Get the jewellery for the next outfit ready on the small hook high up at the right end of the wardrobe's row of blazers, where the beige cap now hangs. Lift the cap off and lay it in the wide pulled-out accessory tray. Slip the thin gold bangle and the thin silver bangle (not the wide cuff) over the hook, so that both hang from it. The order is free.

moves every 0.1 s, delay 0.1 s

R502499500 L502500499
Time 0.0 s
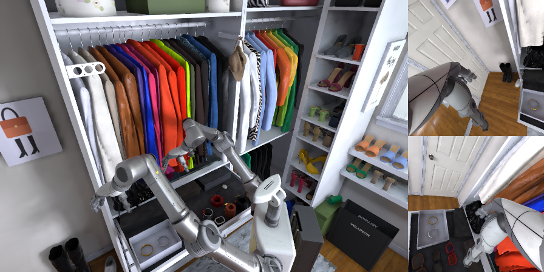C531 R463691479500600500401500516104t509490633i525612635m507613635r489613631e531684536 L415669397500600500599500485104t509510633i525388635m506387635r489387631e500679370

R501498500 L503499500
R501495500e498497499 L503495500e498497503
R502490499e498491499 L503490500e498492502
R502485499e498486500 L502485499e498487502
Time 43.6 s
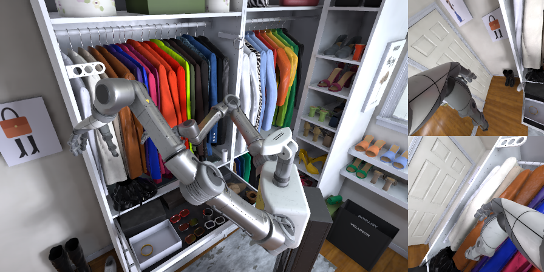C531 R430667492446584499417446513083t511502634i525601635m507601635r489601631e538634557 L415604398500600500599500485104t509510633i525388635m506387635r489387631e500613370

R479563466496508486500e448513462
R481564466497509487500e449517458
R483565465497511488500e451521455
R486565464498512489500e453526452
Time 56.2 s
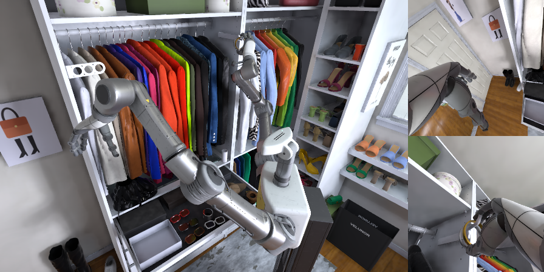C531 R553554598474500597533406509066t512509634i526592635m506591635r489586632e597650578 L415604398500600500599500485104t509510633i525388635m506387635r489387631e500614371

R502499498t499496500i499499500m500504500r500504500
Rt499493500i499506501m500507500r500510499
Rt499491500i498510501m500510500r500514499
Rt499492500i498514500m500510500r500514499
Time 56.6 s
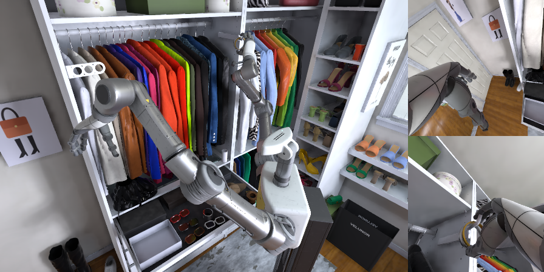C531 R553554598474500597533406509077t511504634i526597636m506597635r489594632e597650578 L415604398500600500599500485104t509510633i525388635m506387635r489387631e500614371

Rt499496500i498510499m500506500
Ri500503499
Ri501498500
Ri501497500
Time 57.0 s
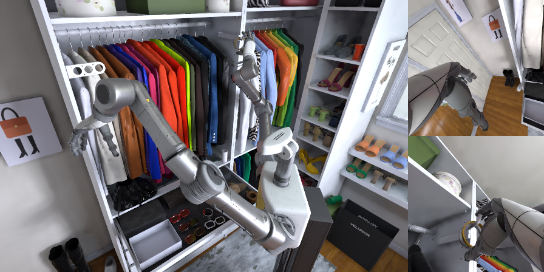C531 R553554598474500597533406509091t510498634i524607635m507604636r489605631e597650578 L415604398500600500599500485104t509510633i525388635m506387635r489387631e500614371

Ri501498500
hold
R502499498
hold
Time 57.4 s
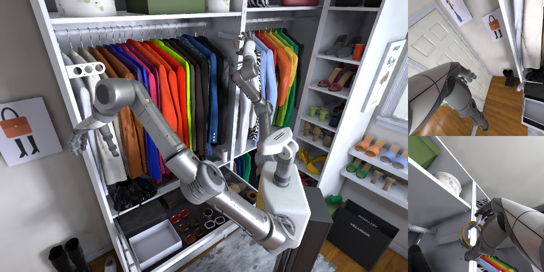C531 R553554598474500597533406509090t510498634i525604635m507604636r489605631e597650578 L415604398500600500599500485104t509510633i525388635m506387635r489387631e500614371

R503499494
R505499485
R507499475
R509499466
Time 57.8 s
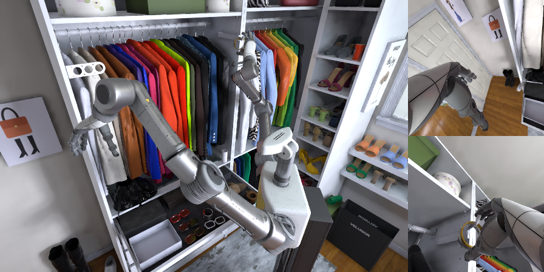C531 R554554594474500597533406509090t510498634i525604635m507604636r489605631e597649578 L415604398500600500599500485104t509510633i525388635m506387635r489387631e500614371

R511499460
R512500455
R513503455
R512507459
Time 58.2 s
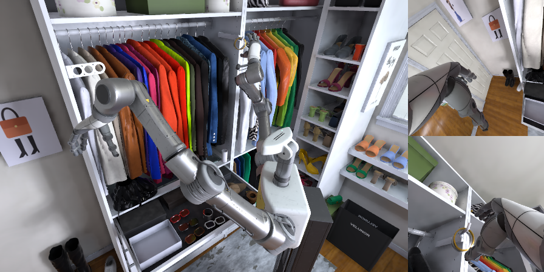C531 R558555578474499597533406508090t510498634i525604635m507604636r489605631e593644576 L415604398500600500599500485104t509510633i525388635m506387635r489387631e500614371

R510509465e496488495
R509509472
R507506480
R504503489
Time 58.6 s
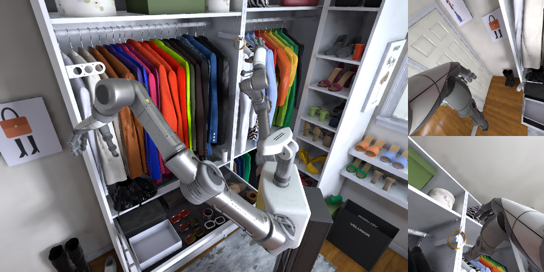C531 R562558566474499597534406508090t510498634i525604635m507604636r489605631e592641575 L415604398500600500599500485104t509510633i525388635m506387635r489387631e500614371

hold
hold
hold
hold
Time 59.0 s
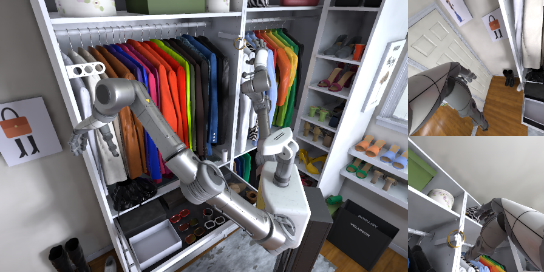C531 R562559564474500597533406509090t510498634i525604635m507604636r489605631e592639574 L415604398500600500599500485104t509510633i525388635m506387635r489387631e500614371

hold
hold
hold
hold
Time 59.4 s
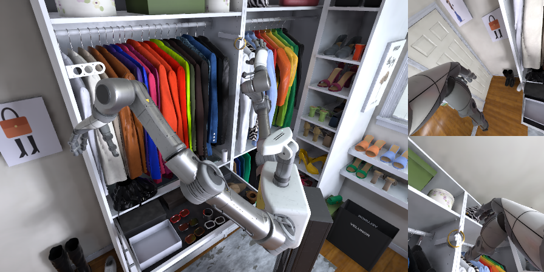C531 R562559564474500597533406509090t510498634i525604635m507604636r489605631e592639574 L415604398500600500599500485104t509510633i525388635m506387635r489387631e500614371

hold
hold
hold
hold
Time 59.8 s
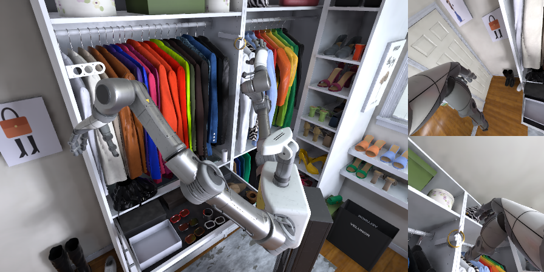C531 R562559564474500597533406509090t510498634i525604635m507604636r489605631e592639574 L415604398500600500599500485104t509510633i525388635m506387635r489387631e500614371

done
